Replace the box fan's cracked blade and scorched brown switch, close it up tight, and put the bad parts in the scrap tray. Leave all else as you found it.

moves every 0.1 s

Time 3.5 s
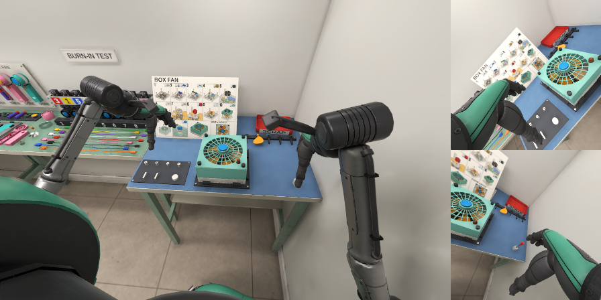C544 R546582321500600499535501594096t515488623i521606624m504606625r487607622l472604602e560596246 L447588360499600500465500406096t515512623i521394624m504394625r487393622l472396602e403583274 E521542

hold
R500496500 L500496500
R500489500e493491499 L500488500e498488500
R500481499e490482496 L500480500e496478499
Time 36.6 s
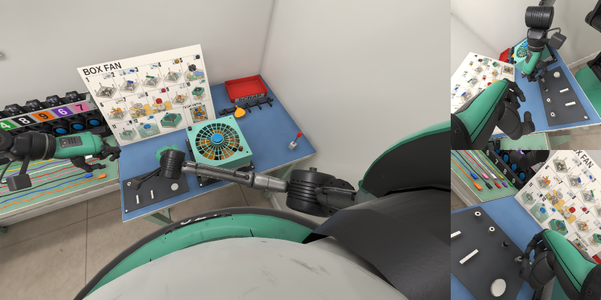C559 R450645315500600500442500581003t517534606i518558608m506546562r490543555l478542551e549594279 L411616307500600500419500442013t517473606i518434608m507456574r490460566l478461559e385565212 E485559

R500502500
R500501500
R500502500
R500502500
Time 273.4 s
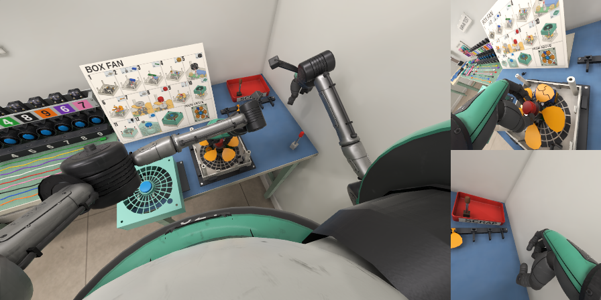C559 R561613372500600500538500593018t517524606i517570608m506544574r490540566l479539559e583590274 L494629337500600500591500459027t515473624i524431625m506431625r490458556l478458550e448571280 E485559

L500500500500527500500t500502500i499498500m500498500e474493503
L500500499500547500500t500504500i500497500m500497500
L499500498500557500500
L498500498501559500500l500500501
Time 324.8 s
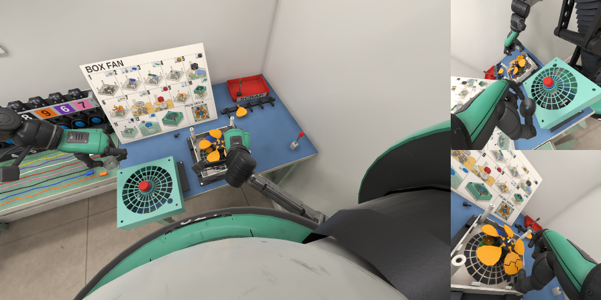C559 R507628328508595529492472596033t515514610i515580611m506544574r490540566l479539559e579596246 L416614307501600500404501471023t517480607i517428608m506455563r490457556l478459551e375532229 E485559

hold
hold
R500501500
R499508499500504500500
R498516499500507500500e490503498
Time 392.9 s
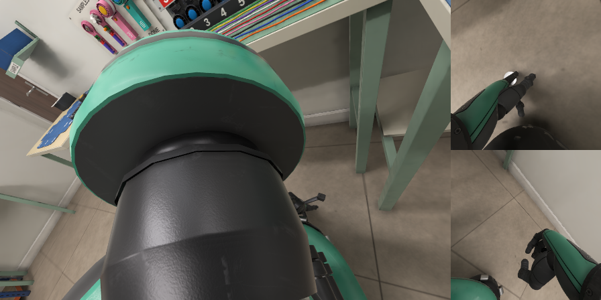C545 R546631189467594493593532484005t518532606i518561608m507544574r490540566l479539560e471587146 L478733301506581442511441420000t569412586i528354595m505462605r476352594l450376582e463598292 E580549

hold
Li496498498
L500498500i497499499
L500498500i497499499
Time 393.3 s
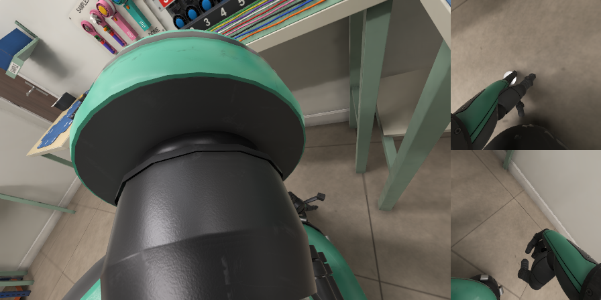C545 R546631189467594493593532484005t518532606i518561608m507544574r490540566l479539560e471587145 L478732300506580441512441420000t569412586i526352592m505462605r475353594l450376582e461597292 E580549

Li498499498
L500498500i500499498
L500497500i502499498
L500496500i503499498
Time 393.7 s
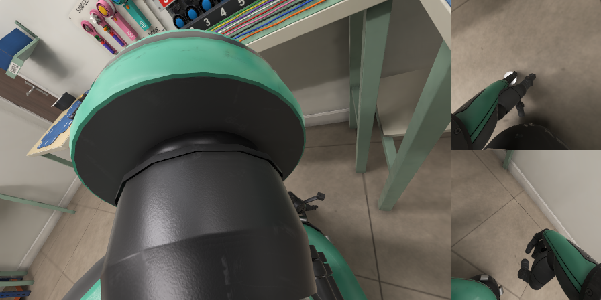C545 R546631189467594493593532484005t518532606i518561608m507544574r490540566l479539560e471587145 L478731300506580441512441420000t569412586i526353593m505462605r477352594l450376582e460597292 E580549

L500496500
L500495500i500498498
L500494501i499498498
L499494501
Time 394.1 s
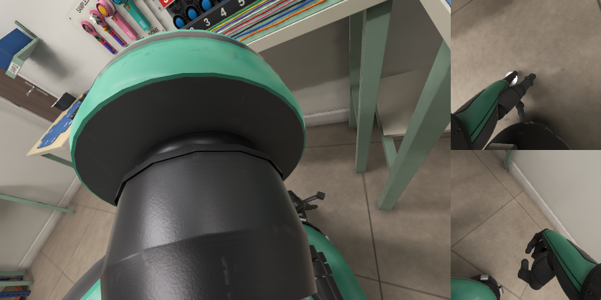C545 R546631189467594493593532484005t518532606i518561608m507544574r490540566l479539560e471587145 L478729300506580441512440420000t569412586i527353592m505462605r477352594l450376582e456596291 E580549

L500497500
hold
hold
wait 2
Lr504498498
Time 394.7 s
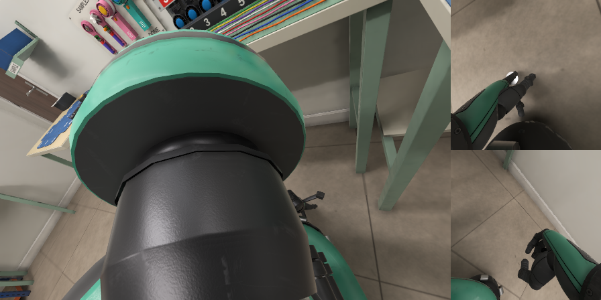C545 R546631189467594493593532484005t518532606i518561608m507544574r490540566l479539560e471587145 L478729300506580441512440421000t569412586i527354594m505462605r477352594l450376582e454596291 E580549

hold
Lr504499499
hold
hold
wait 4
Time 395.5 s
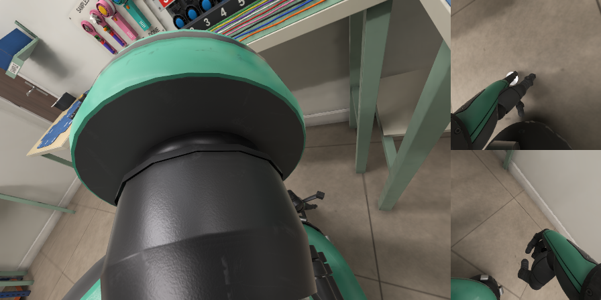C545 R546631189467594493593532484005t518532606i518561608m507544574r490540566l479539560e471587145 L478729300506580441512440421000t569412586i527354594m505462605r482351593l450376582e454596291 E580549

L496500498500500494500
L492501496501500489500
L492501497501500490500
L495500498501499494500
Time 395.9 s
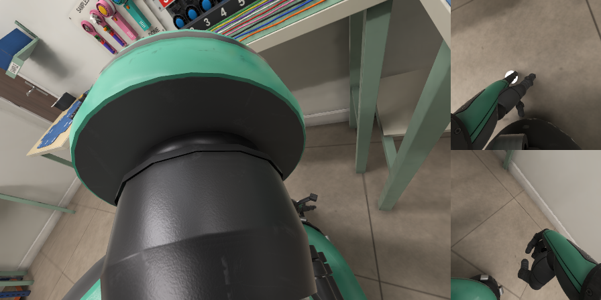C545 R546631189467594493593532484005t518532606i518561608m507544574r490540566l479539560e471587145 L476729299515580441505440420000t569412586i527354594m505462605r482351593l450376582e453595293 E580549

L499500496501499495500e502498513
L501501492500500494500e508498521
L495501498500500495500e512499523
L489503499e515501514
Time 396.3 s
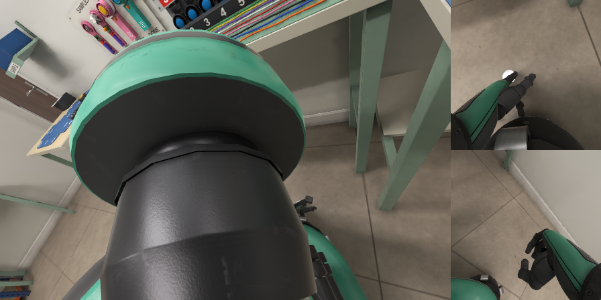C545 R546631189467594493593532484005t518532606i518561608m507544574r490540566l479539560e471587145 L476729298522579442500441419000t569412586i527354594m505461605r482351593l450376582e456594300 E580549

L490504500e518503504
L498504500e517504498
L500504500e513504495
L500503500e509504495
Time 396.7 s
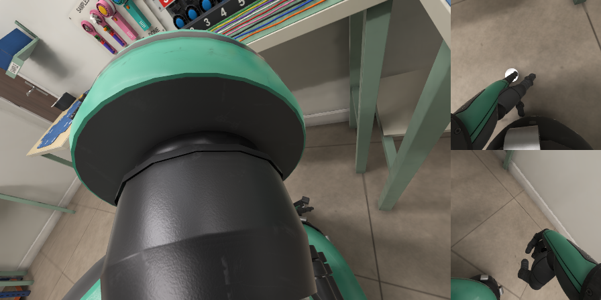C545 R546631189467594493593532484005t518532606i518561608m507544574r490540566l479539560e471587145 L473731299522579443500441419000t569412586i527354594m505462605r483351592l450376582e462596300 E580549

L501502500r498499499e507502496
Le503500504
Lr496499498
L509494499r496498498
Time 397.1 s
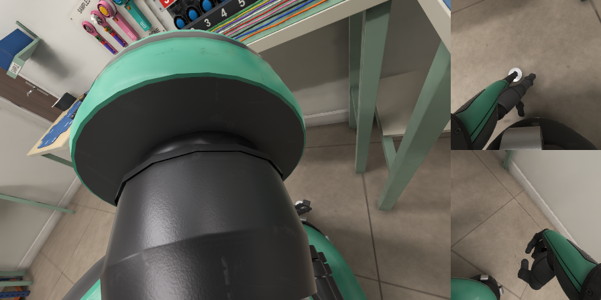C545 R546631189467594494593532484005t518532606i518561608m507544574r490540566l479539560e471588146 L471733300520583448504447416000t569412586i527354594m505462605r492352594l450376582e467598294 E580549

L512493498
L514493497r496498498
L518493497r496498498
L520492497492504494500r496498498
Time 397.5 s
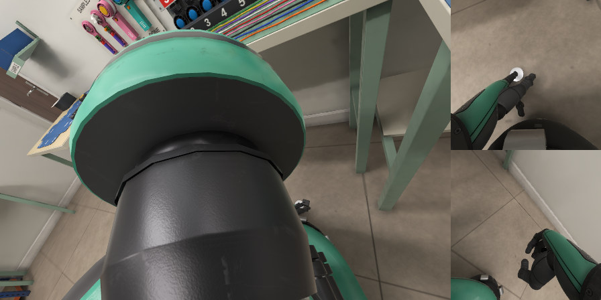C545 R546631189467594494593532484005t518532606i518561608m507544574r490540566l479539560e471588146 L470734301520584449507447415000t569412586i527354594m505462605r498354596l450376582e467598293 E580549

L522492497r496498498
R500501501 L501500495497500499500r497495495
hold
L494497490493498499500
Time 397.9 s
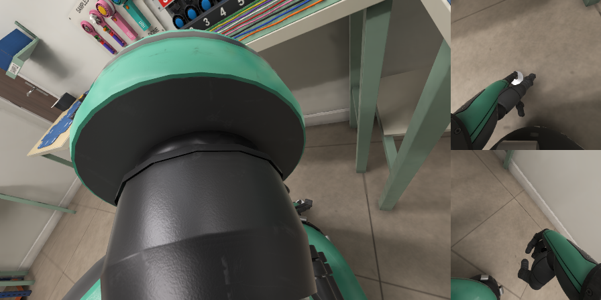C545 R546631189467594493593532484005t518532606i518561608m507544574r490540566l479539560e471587145 L472734302520586453506451413000t569412586i527353593m505462605r495352593l450376581e469599290 E580549

hold
Li500499498r499502503
Lr497501502
Lr497502503
